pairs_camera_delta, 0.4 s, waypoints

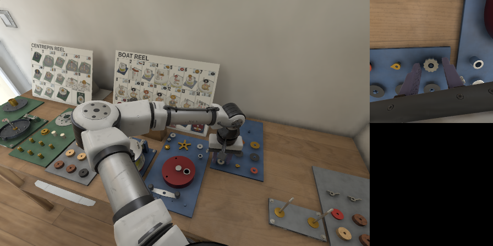R 140 144 685, 0 73 68, -99 -7 8, 40. Base. Head 18 43. Camera 602, 0 -73 -68

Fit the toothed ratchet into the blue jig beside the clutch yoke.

position x=+0 y=+1 z=+1 grip=-17 | base forward=+0 left=+0 turn_left=+0.0 | head pan=-0.1 tilt=+0.0
